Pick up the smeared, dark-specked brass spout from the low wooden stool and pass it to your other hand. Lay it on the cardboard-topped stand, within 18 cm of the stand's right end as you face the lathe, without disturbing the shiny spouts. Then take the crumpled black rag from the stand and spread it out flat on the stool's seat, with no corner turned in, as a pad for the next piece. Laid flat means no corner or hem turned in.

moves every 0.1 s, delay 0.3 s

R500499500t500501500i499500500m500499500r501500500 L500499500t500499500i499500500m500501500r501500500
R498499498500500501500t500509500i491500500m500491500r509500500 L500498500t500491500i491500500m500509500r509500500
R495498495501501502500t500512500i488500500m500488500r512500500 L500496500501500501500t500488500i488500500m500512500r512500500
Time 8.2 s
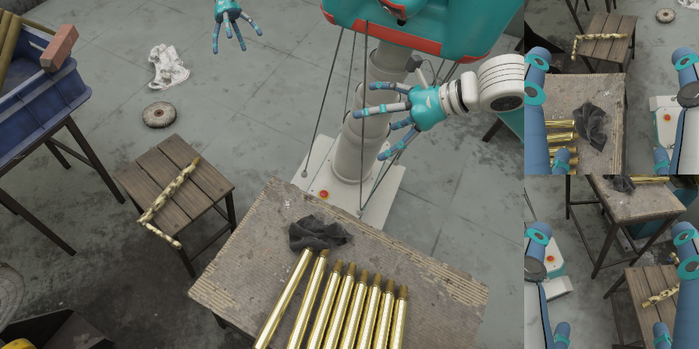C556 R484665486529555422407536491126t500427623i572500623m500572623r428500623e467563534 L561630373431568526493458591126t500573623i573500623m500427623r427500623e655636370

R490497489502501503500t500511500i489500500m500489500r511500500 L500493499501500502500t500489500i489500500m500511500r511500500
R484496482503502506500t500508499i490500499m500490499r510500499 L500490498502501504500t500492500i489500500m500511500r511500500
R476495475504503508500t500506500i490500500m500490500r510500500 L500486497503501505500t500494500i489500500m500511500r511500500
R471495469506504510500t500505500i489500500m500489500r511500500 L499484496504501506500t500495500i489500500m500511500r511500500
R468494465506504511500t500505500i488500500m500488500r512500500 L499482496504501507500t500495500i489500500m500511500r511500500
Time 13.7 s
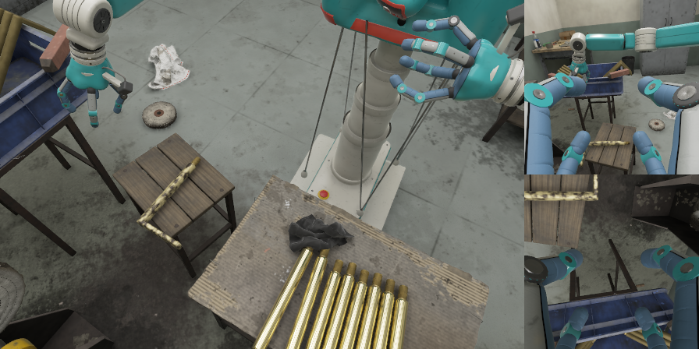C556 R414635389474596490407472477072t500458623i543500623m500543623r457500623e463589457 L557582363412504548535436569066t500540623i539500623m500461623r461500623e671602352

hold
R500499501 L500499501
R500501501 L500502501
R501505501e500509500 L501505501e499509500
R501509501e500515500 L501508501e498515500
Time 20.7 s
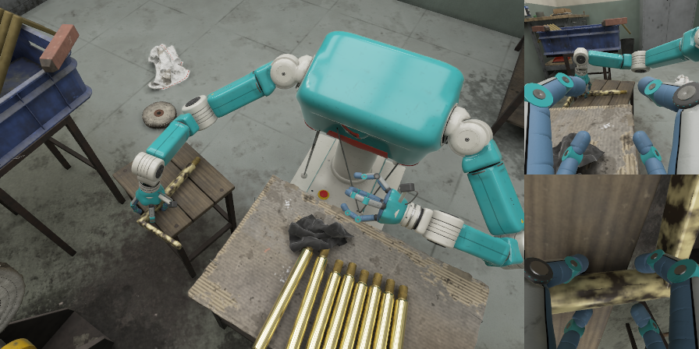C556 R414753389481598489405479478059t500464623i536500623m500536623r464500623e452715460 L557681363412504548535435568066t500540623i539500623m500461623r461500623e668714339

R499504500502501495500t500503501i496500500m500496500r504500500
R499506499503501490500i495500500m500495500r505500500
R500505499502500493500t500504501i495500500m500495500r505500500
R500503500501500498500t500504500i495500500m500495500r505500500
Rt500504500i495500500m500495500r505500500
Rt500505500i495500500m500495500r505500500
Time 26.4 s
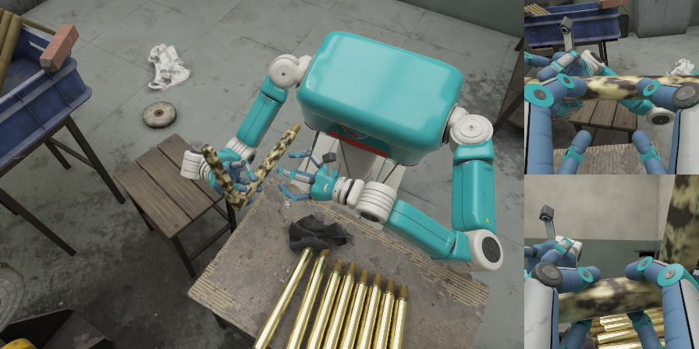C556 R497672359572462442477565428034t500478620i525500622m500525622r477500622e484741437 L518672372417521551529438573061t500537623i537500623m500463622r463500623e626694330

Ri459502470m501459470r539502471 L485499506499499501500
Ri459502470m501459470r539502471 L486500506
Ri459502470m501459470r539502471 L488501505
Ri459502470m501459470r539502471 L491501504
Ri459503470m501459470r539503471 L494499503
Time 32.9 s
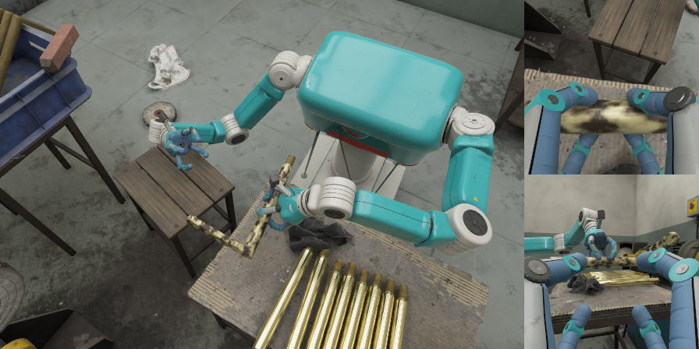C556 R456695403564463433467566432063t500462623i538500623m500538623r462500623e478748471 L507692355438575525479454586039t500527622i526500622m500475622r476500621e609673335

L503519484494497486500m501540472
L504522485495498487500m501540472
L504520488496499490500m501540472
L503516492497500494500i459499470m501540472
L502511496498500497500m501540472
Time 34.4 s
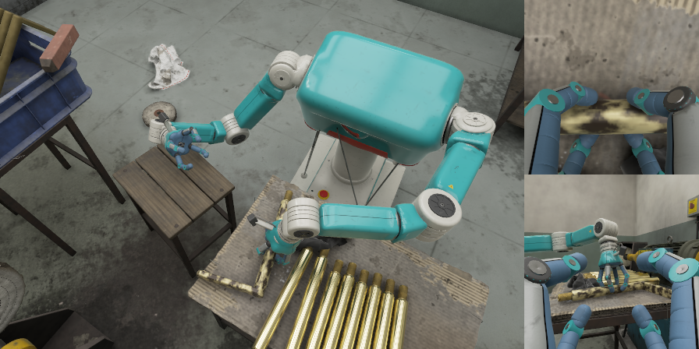C556 R456695403563463432466566432063t500462623i538500623m500538623r462500623e478748471 L510715341472596508458480589039t500527622i526500622m500475622r476500622e596672343

Li460499471m502540472r538499473
L500500501i460499471m502540472r538499473
Li460499471m502540472r538499473
Lt500472484i460499471m502540472r538499473
Lm502540472r538499472
Lt500475487i464499477m502536478r534499478
Lt500489496i483500493m501517493r516500493
Lt500501500i500500501m500500501r500500501
Lt500502500i501500500m500499500r499500500
Lt500502500i502500500m500498500r498500500
Lt500503500i503500500m500497500r497500500
Lt500508500i508500500m500490500r490500500
L501500500t500510501i510500500m500488500r487500500
Lt500508501i510500500m500487501r486500501
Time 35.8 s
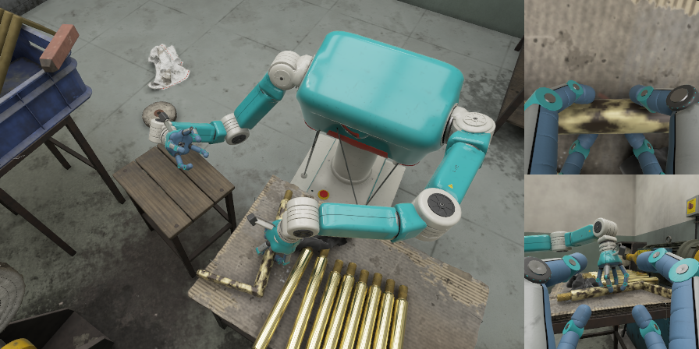C556 R456695403563463432466566432063t500462623i538500623m500538623r462500623e478748471 L510715341473596508458481589045t500530622i529500622m500472622r473500622e596672343

Lt500501501i504500500m500488501r487500501
Lm500490501r489500501
Li499500500m500491501
Lr491500502
hold
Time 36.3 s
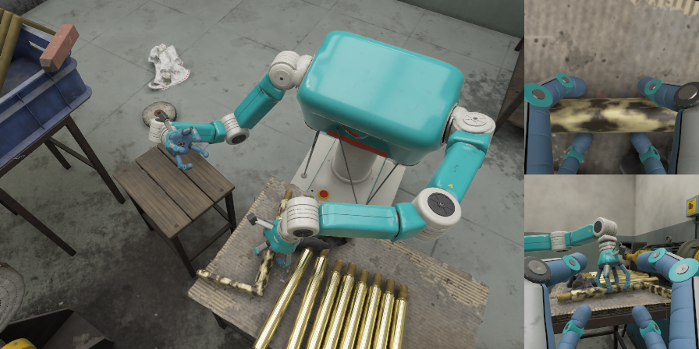C556 R456695403563463432466566432063t500462623i538500623m500538623r462500623e478748471 L510715341473596508458481589063t500539623i539500623m500463622r463500622e596672343

Lr493500502
L501502500m500495501r493500502
L501499500m500496502
L501494500m500497502
L501484500r495500501
L502473500m500503500r501500500
L508467502500498502500m500505499r505500499
L516466503501496503500m500505499r506500499
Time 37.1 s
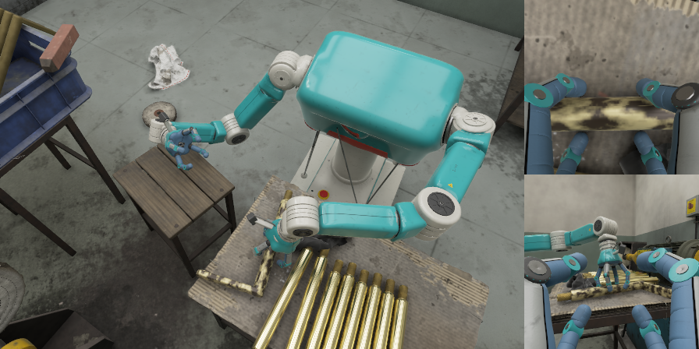C556 R456695403563463432466566432063t500462623i538500623m500538623r462500623e478748471 L510714341473596508458481589068t500538623i538500623m500457624r457500624e596671343

L527468504501493505500
L537473506501490507500e545486478
L544479507502488508500m500501500
L548484509503488509500r501500500
L550493509503491510500
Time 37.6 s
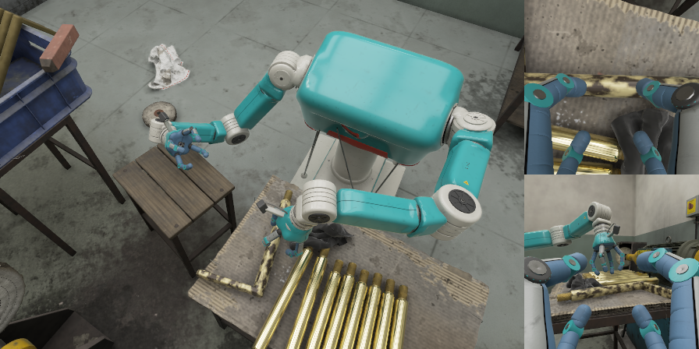C556 R456695403563463432466566432063t500462623i538500623m500538623r462500623e478748471 L517698342468595507454478586063t500538623i538500623m500461623r461500623e604664339

L550501509502494511500
L550510508501496511500
L550516507501498511500
L546516507501499511500
L541515506501500510500
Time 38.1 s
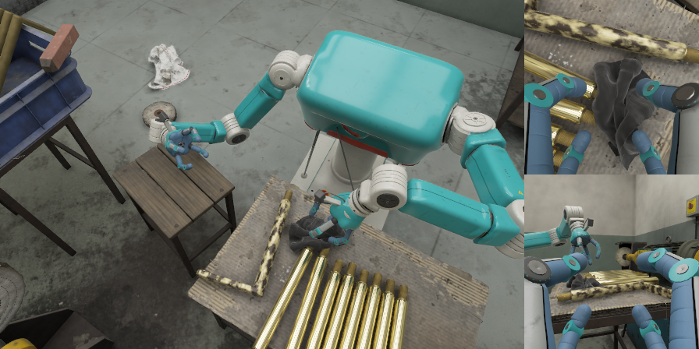C556 R456695403563463432466566432063t500462623i538500623m500538623r462500623e478748471 L542692346450587503444465575063t500538623i538500623m500462623r462500623e637663329

L530511505501500507500
L519507503500500504500
L509503502500500502500
hold
hold
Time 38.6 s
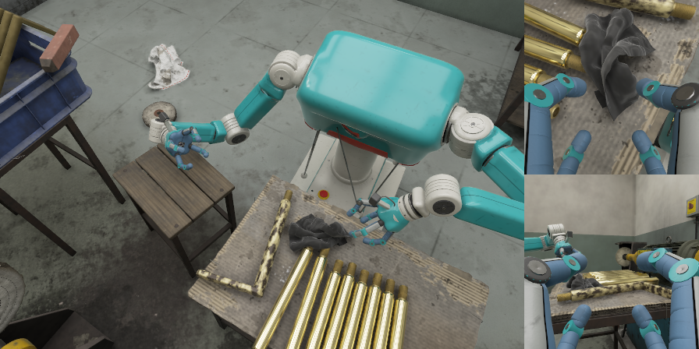C556 R456695403563463432466566432063t500462623i538500623m500538623r462500623e478748471 L565700349434575502449454573063t500538623i538500623m500462623r462500623e670669333

L500498501
hold
hold
L500498500
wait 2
L500502501t500498500i498500501m500503500r503500500
L500507501t500489500i490500501m500511500r511500500
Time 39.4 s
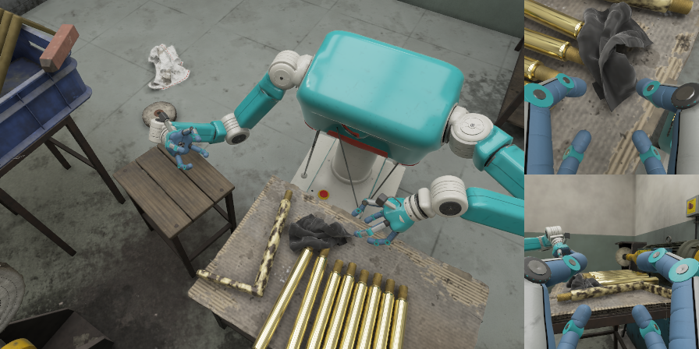C556 R456695403563463432466566432063t500462623i538500623m500538623r462500623e478748471 L567701349433574502450453573063t500538623i538500623m500462623r462500623e673670334

L499511501t500496499i494500499m500507498r506500499
L498513501t500485495i478500493m500522492r522500493e498503499
L498515501t500496500i495500500m500505500r505500500
L498515501i498500502
L497514501t500497500i494500499m500505500r506500499
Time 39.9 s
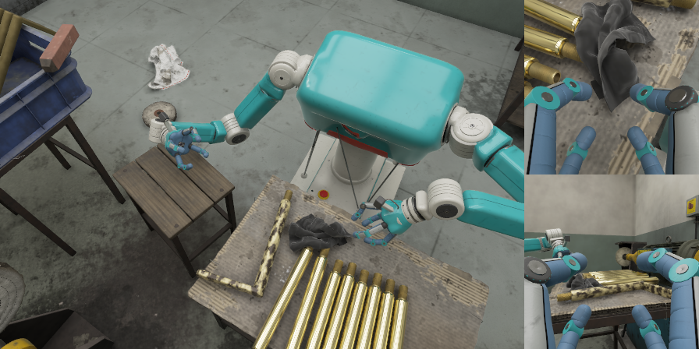C556 R456695403563463432466566432063t500462623i538500623m500538623r462500623e478748471 L566705349433574502450453573048t500531623i531500623m500470622r469500623e673671334

L495510501t500483493i476500489m500523489r523500489
L492506501t500501501i502500501m500497501r497500501
L489502501
L490499501
L493499501
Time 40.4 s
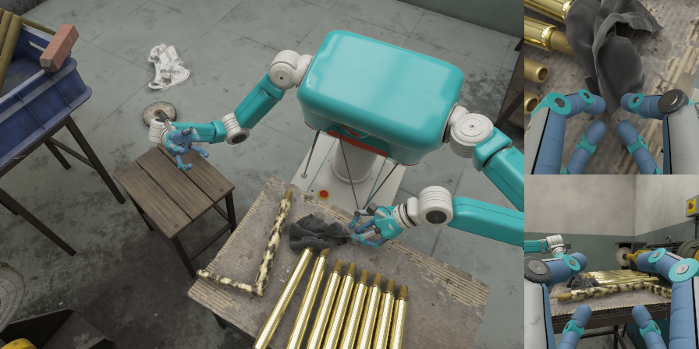C556 R456695403563463432466566432063t500462623i538500623m500538623r462500623e478748471 L564713350433574502450453573015t500517619i512500618m500488617r488500617e671675333

L496499500
hold
Li501500500
hold
Lt500495500i495500500m500504500r504500500
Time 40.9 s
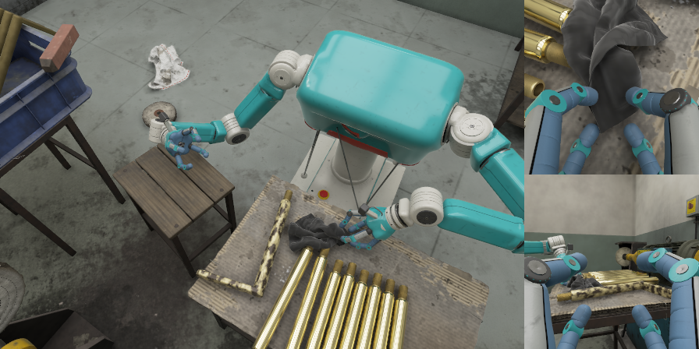C556 R456695403563463432466566432063t500462623i538500623m500538623r462500623e478748471 L560713350433574502450453573039t500526623i526500623m500474623r474500623e666677331

Lm500505500r505500500
L500500500t500494500i495500500m500505500
Lt500495500i494500500m500505500r505500500
L500500500t500495500i494500500m500505500r505500500
L500500500t500495500i494500500m500505500r505500500
L500501500t500495500i494500500m500505500r505500500
Lt500495500i494500500m500505500r505500500
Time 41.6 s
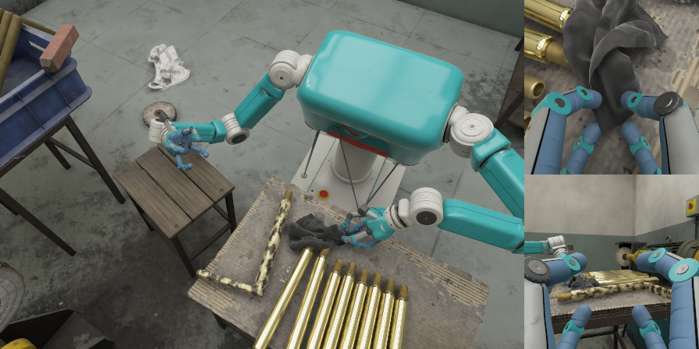C556 R456695403563463432466566432063t500462623i538500623m500538623r462500623e478748471 L560714349433574502450453573028t500520623i521500623m500479623r479500623e666677331

L500500501t500495500i494500500m500505500r505500500
Lt500494500i494500500m500506500r505500500
L500500500t500494500i494500500m500506500r505500500
Lt500494500i493500500m500506500r506500500
Lt500494499i493500500m500506499r506500499
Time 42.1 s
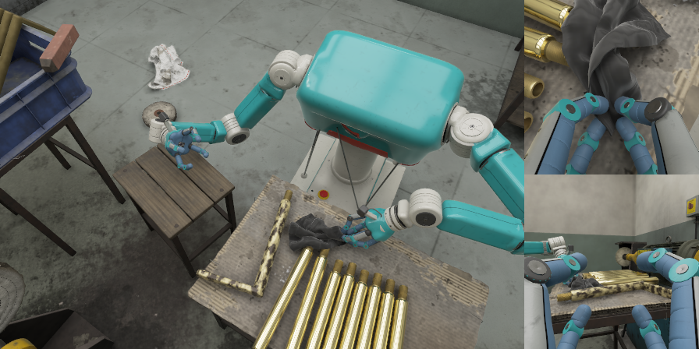C556 R456695403563463432466566432063t500462623i538500623m500538623r462500623e478748471 L560715349433574502450453573014t500512623i512500624m500485623r486500623e666677331

Lt500494499i491500500m500507499r506500499
Lt500493499i490500499m500509500r506500499
Lt500493499m500510501r507500501
Lr509500501
Lm500505496r511500499
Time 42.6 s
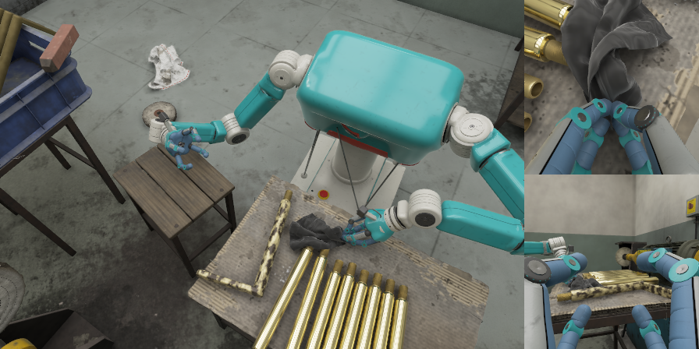C556 R456695403563463432466566432063t500462623i538500623m500538623r462500623e478748471 L560715349433574502450453573002t500506624i508500627m500490625r491500624e666678331

Lt500482489i472500485m500527485r525500484
Lt500470478i455500466m500544466r540500465
Lt500464467i447500446m500553448r547500446
Lm500553447r546500448
hold
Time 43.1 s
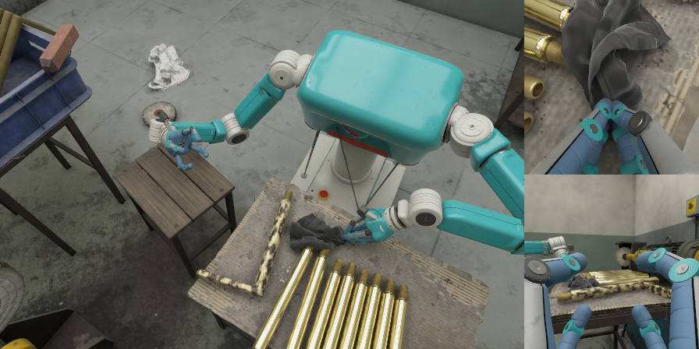C556 R456695403563463432466566432063t500462623i538500623m500538623r462500623e478748471 L560715349433574502450453573000t500504626i507500628m500492628r493500628e666677331

Lm500552446
Lt500466469
hold
hold
Rt500503500i496500500m500496500r504500500 L500497500
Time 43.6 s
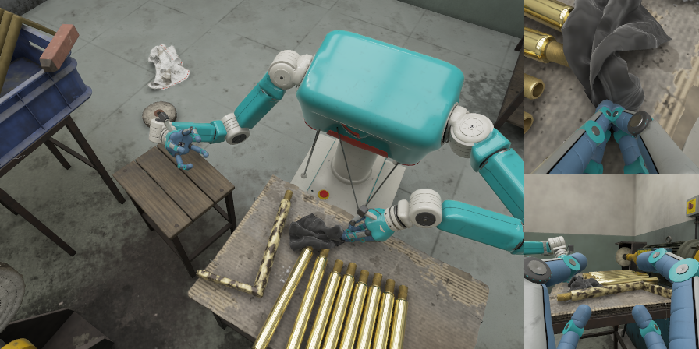C556 R456695403563463432466566432063t500462623i538500623m500538623r462500623e478748471 L560715349433574502450453573000t500503625i505500627m500492628r494500627e666677331

Rt500511500i488500500m500489500r511500500 L500493500
Rt500508499i487500497m500488498r513500497 L500485501t500468472i450500452m500551451r544500454
Rt500501500i498500500m500498500r502500500 L500478501500500501500t500473479i456500465m500545464r539500466
Rt500502500i498500500m500498500r502500500 L498469501499501503500t500479485i465500476m500537475r531500476
Rt500513496i482500494m500483494r517500494 L496461502499501505500t500481487i468500480m500534479r528500480
Rt500502501i498500501m500498501r502500501 L495455502499501507500e502483502
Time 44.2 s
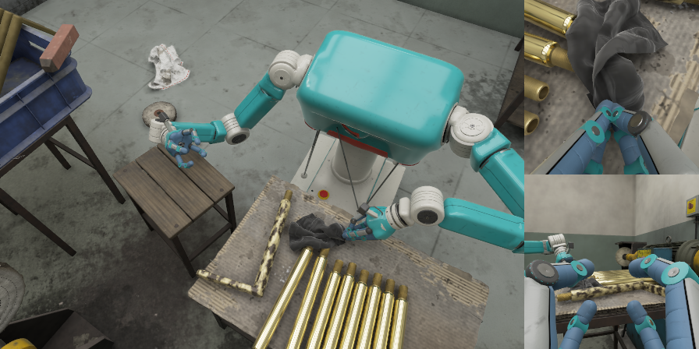C556 R456695403563463432466566432045t500470622i528500622m500529622r472500622e478748471 L560711349433574502450453573000t500503625i505500627m500492628r494500627e666676331

Rt500505499i492500498m500492498r508500498 L494451502499502508500t500480487e500484502
Rt500496502i507500503m500506503r493500503 L492449504499502509500e497484502
L489448506498503510500
L486449507496504510500
L483451509495506508500
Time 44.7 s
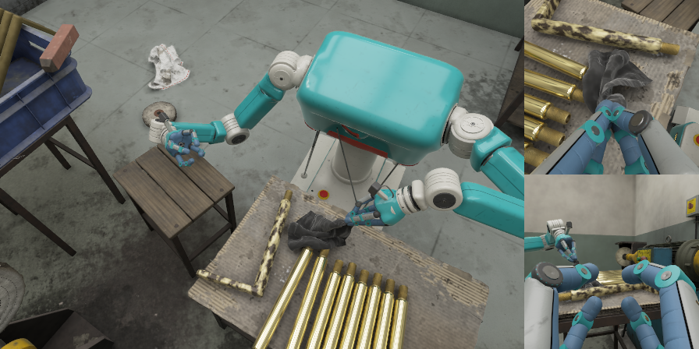C556 R456695403563463432466566432033t500476622i521500621m500522621r479500621e478748471 L557688350425566503458449575000t500503625i506500628m500492628r493500627e666668332

Rr499500500 L480453513493508507500
L476455515491509506500
L473458517490509504500
L471461519489510503500e463479503
L468469521488510502500
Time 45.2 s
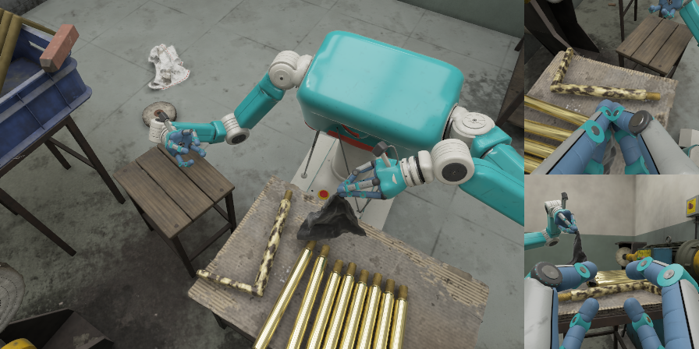C556 R456695403563463432466566432040t500473623i526500623m500526623r473500623e478748471 L547661355416554506475451583000t500503625i506500628m500492628r493500627e657661331

L465477523488510501500
L462487526488510499500
L460495528488510498500
L458501529487510497500
L458504529487510497500
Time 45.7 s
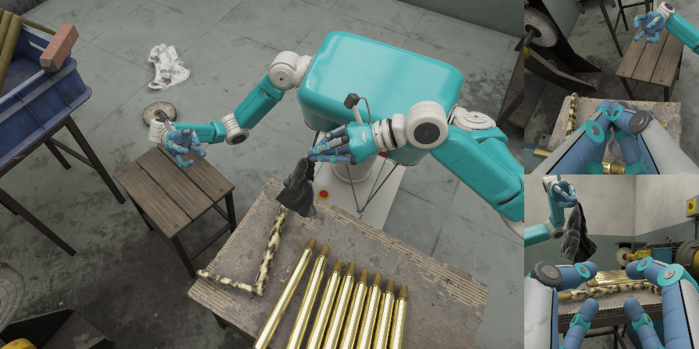C556 R456695403563463432466566432040t500473623i526500623m500526623r473500623e478749471 L529644367416553511493469595000t500503625i506500628m500492628r493500627e635650333

L459508529487510496500
L461512527487510496500
L464515526487511496500
L466518524488511496500
L472517520490510497500
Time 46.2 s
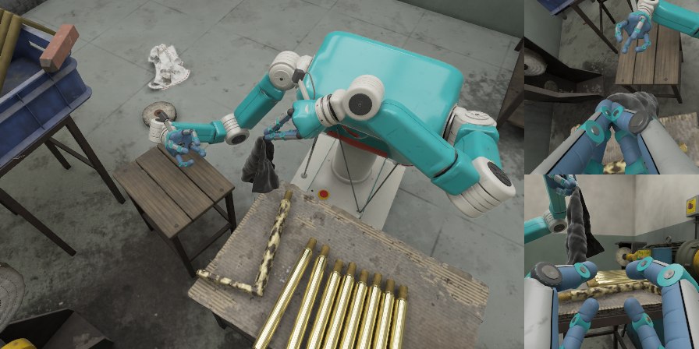C556 R456695403563463432466566432040t500473623i526500623m500526623r473500623e478749471 L506647382423562513511493599000t500503625i506500628m500492628r493500627e608645344

L478514516492508497500
L485510511494505498500
L491506507496503499500
L497501503
hold
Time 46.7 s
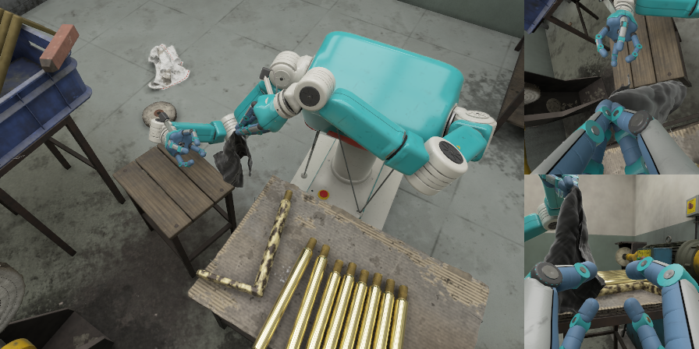C556 R456695403563463432466566432040t500473623i526500623m500526623r473500623e478749471 L491657393430570513529511595000t500503625i506500628m500492628r493500627e590645357

hold
hold
hold
hold
hold
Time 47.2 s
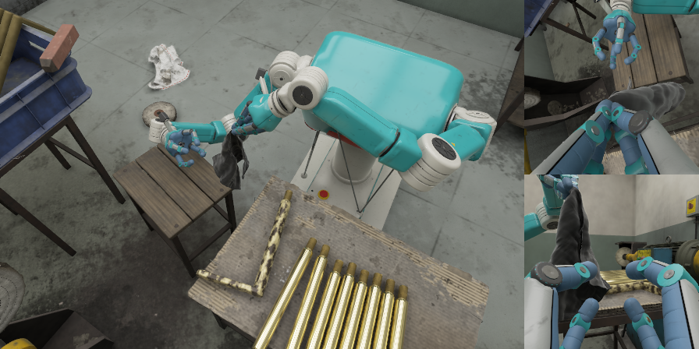C556 R456695403563463432466566432040t500473623i526500623m500526623r473500623e478749471 L489658394430571513530513594000t500503625i506500628m500492628r493500627e588646359

L500499501
hold
hold
hold
hold
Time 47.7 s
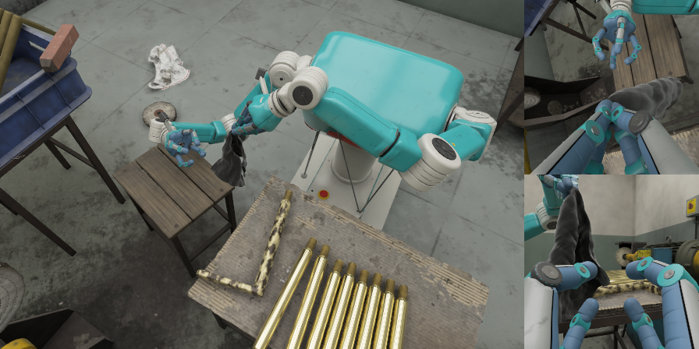C556 R456695403563463432466566432040t500473623i526500623m500526623r473500623e478749471 L489658394430571513530513594000t500503625i506500628m500492628r493500627e588646359

hold
hold
hold
hold
hold
